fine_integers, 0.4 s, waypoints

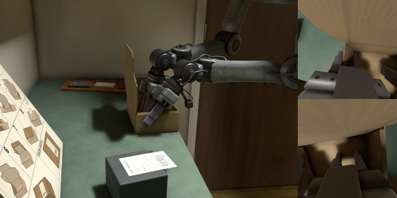R 488 -38 818, 27 2 -96, 6 -100 0, 40. L 499 109 848, 64 19 -75, 6 -98 -19, 33. Base. Camera 624 1017 1242, -13 -93 -33, -99 13 2
48811,-3758,81793,-31009,-954,-4223,3989,49928,10874,84811,-27611,130,-10058,3291,0,0,0

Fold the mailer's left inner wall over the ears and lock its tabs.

48263,-3800,80713,-31034,-968,-4062,3970,49623,11732,83560,-27518,72,-9919,2665,4,15,2
